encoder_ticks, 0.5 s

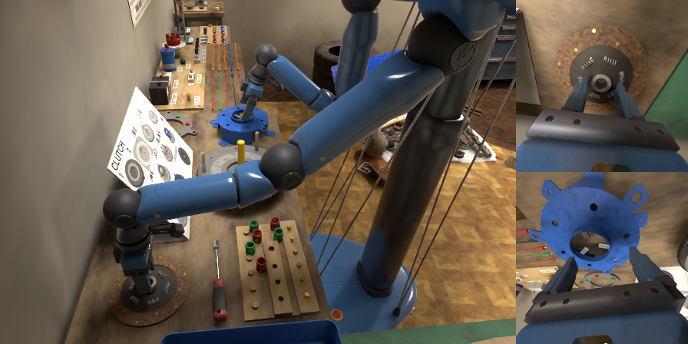R joints 22 -7 133 0 -106 -22, 400 -345 118, 32 -13 -94, 2 99 -13, 94. L joints 10 46 44 0 -90 -8, 677 316 51, 0 0 -100, -3 100 0, 49. Torso joints 672. Base. Camera 478 809 742, -9 -78 -63, -99 10 1
2299,1963,3566,2047,843,1797,94,2157,2575,2543,2050,1026,1957,49,672,0,0,2048

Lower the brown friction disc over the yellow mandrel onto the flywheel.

2298,1963,3566,2047,844,1797,94,2156,2573,2544,2050,1026,1958,49,672,0,0,2048
